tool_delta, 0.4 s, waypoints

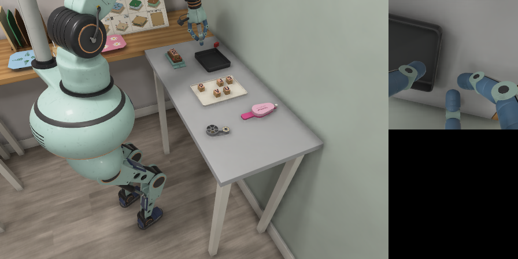R 32 592 1160, 17 99 3, -14 0 99, 32, tips 0 -44 147, 12 7 147, -12 7 147. Base. Camera 1469, 1 73 69, 100 -1 0

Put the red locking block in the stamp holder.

R450529516486490432501t500500500i500500500m500500500 B500500500
